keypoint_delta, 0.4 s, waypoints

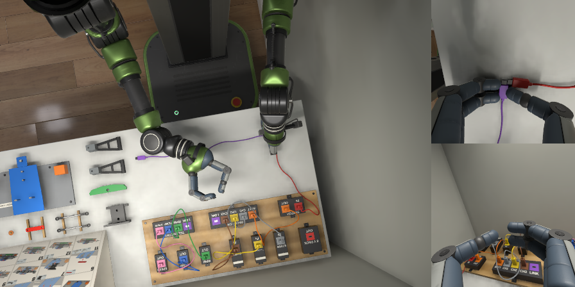R 11 1218 -48, 51 -14 -85, -83 18 -53, 13, tips 0 -16 130, 12 15 131, -12 15 131. L 171 1403 135, 0 100 0, 16 0 -99, 7, tips 0 13 128, 12 -12 130, -12 -11 130. Base. Camera 1401, 0 100 8, 100 0 0

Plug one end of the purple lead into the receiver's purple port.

R493518482526476532536449534t500500500i500500500m500500500 L500500500499501508501501494t500492496i500507497m500507496 B500500500
